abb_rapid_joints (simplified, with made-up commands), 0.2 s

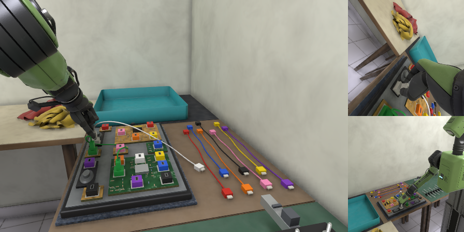R joints -40 40 120 -44 14, 286 -350 73, 4 -39 -92, 97 24 -6, 5, tips 17 34 123, 16 62 125, 7 45 62, -10 43 56. Torso joints 821. Base. Camera -408 -592 359, 95 -3 -32, -3 -100 -1
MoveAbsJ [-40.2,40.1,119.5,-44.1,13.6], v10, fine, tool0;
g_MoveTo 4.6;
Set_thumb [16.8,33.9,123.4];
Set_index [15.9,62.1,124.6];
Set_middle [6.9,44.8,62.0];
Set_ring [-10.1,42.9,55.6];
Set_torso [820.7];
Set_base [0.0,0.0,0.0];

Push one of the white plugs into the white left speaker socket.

MoveAbsJ [-40.0,40.6,117.9,-43.1,18.9], v40, fine, tool0;
g_MoveTo 0.0;
Set_thumb [19.7,66.9,108.4];
Set_index [21.4,29.9,108.4];
Set_ring [-10.1,42.4,55.7];
